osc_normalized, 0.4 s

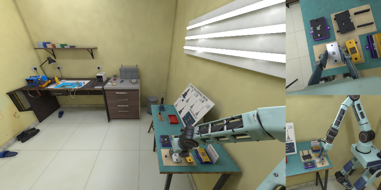R 429 -71 833, 36 0 -93, 4 -100 1, 45. Base. Camera 12 135 1452, 89 0 -45, 0 -100 0

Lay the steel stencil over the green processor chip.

[0.194, 0.085, 0.185, 0.001, -0.003, -0.021, 0.41, 0.000, 0.000, 0.000]
